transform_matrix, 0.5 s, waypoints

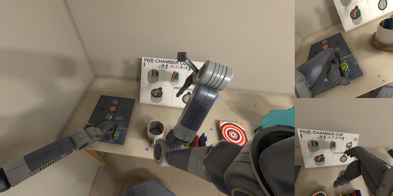R 456 -281 1097, 27 25 -93, 64 -77 -2, 96, tips 15 -12 123, 21 106 124, 4 106 125, -13 107 122, -28 104 102. L 437 75 823, -12 -30 -95, -92 39 0, 22, tips 16 -21 107, 17 -71 108, 6 -43 68, -10 -41 61, -21 -40 56. Base. Camera 107 -18 1516, 61 -16 -78, -25 -97 0
right matrix: 0.722 0.636 0.272 0.456 0.584 -0.771 0.253 -0.281 0.371 -0.024 -0.928 1.097; gripper: 0.096; thumb: 0.015 -0.012 0.123; index: 0.021 0.106 0.124; middle: 0.004 0.106 0.125; ring: -0.013 0.107 0.122; little: -0.028 0.104 0.102
left matrix: -0.365 -0.923 -0.124 0.437 -0.874 0.386 -0.295 0.075 0.320 0.001 -0.947 0.823; gripper: 0.022; thumb: 0.016 -0.021 0.107; index: 0.017 -0.071 0.108; middle: 0.006 -0.043 0.068; ring: -0.010 -0.041 0.061; little: -0.021 -0.040 0.056
base: 0.000 0.000 0.000

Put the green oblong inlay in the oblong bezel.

right matrix: 0.722 0.636 0.272 0.456 0.583 -0.771 0.255 -0.281 0.372 -0.025 -0.928 1.096
left matrix: -0.364 -0.923 -0.129 0.437 -0.871 0.386 -0.305 0.074 0.331 0.002 -0.944 0.821; gripper: 0.019; thumb: 0.016 -0.022 0.106; index: 0.017 -0.069 0.107; middle: 0.006 -0.043 0.069; little: -0.021 -0.040 0.055
